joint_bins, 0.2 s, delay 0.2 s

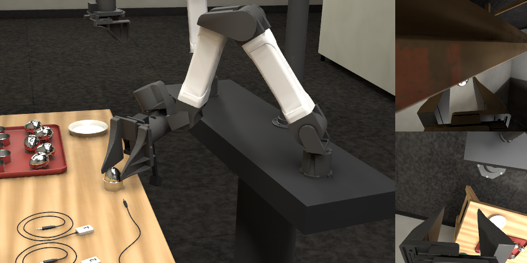R joints -24 6 90 84 91 -26, 285 -423 193, -1 -2 -100, -4 100 -1, 75. L joints 41 35 129 -47 162 27, 471 148 35, 83 54 -14, -54 84 -2, 51. Camera 819 1412 622, -37 -86 -35, -92 38 3

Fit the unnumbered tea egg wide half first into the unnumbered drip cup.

128 128 128 128 128 128 255 128 126 128 135 128 130 220
